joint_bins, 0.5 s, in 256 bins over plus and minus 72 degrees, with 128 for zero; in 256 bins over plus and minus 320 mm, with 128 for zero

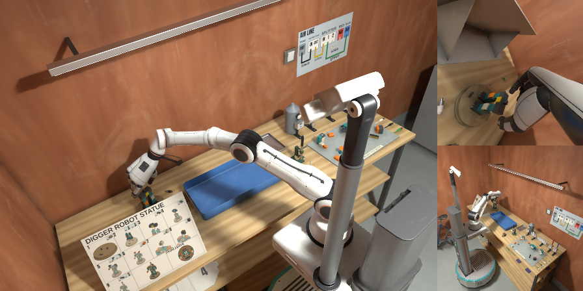R joints -25 60 47 28 62 -131, 762 468 156, 39 14 -91, -32 95 1, 49, tips 21 19 177, 22 116 178, 9 61 105, -14 57 93, -30 55 84. Torso joints 557. Base. Camera -339 650 1251, 66 -37 -65, -58 -81 -12

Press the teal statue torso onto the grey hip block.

136 97 164 131 120 133 68 128 130 128 128 125 128 128 128 128 128 128 128 128 128 128 128 128 128 128
